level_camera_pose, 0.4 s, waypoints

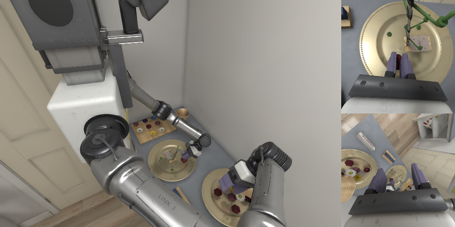R 206 566 265, -57 82 -12, -81 -58 -8, 60. L 89 906 621, -71 67 -21, -28 0 96, 12. Base. Camera 975, 0 66 75, 100 0 0
R552642316443582488419442492060 L522727405429567479472500596012 B500500500

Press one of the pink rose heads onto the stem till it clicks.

R552641316 L526723410429568482475499597052
